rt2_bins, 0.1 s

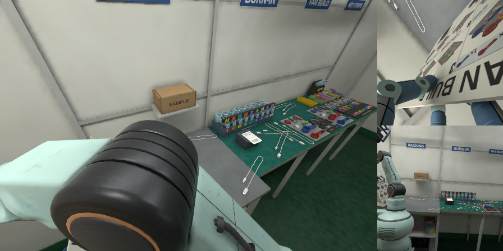R 467 341 285, 57 -39 -73, 2 89 -45, 0, tips 0 -12 144, 4 1 146, -5 0 146. Base. Camera 50 169 731, 71 -38 -59, -47 -88 0

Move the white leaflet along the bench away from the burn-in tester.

0 128 129 120 128 128 129 185 128 128 128 128 128 128 128 128 128 128 128 128
